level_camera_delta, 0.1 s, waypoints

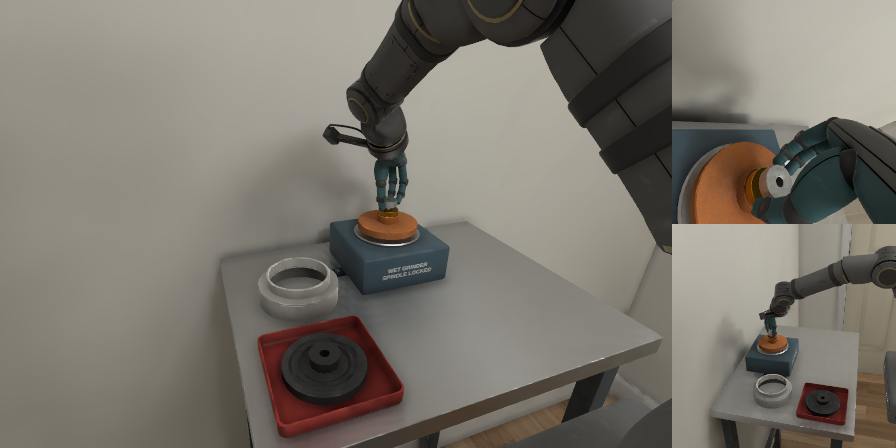R 99 239 643, 0 100 -1, 53 1 85, 34, tips 14 16 105, 18 62 106, 3 63 105. Base. Camera 374, 1 41 91, 100 -2 0

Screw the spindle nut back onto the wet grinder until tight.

R499500498501407501502t500498500i500501500m500500500 B500500500
